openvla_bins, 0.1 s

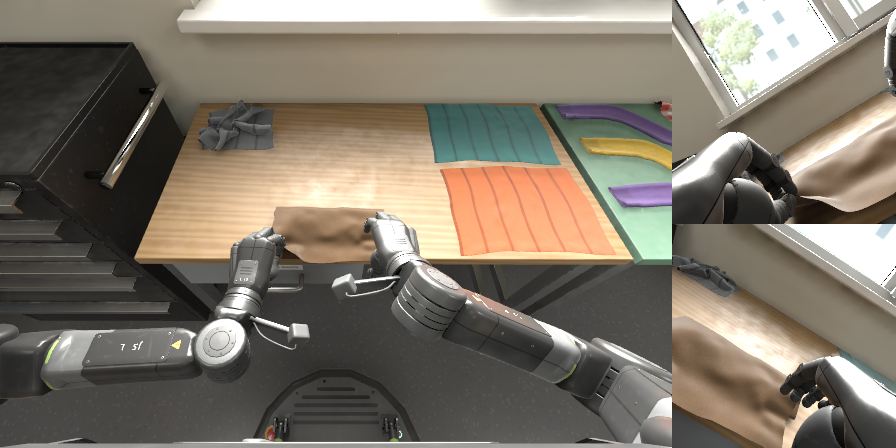R 69 50 582, -15 28 95, 0 -96 28, 70, tips 15 4 124, 21 89 125, 4 89 125, -12 90 122, -28 90 109. L -113 48 592, 14 -14 98, 0 99 14, 0, tips 15 -45 122, 21 -55 125, 5 -55 124, -13 -52 122, -27 -53 109. Base. Head 0 52. Camera 1337, 0 -56 -83

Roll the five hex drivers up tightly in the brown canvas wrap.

127 133 131 129 128 128 187 128 128 128 128 128 128 128 128 128 128 128 128 128 128 128 128 128 128 128 128 128 0 128 128 128 128 128 128 128 128 128 128 128 128 128 128 128 128 128 128 128 128
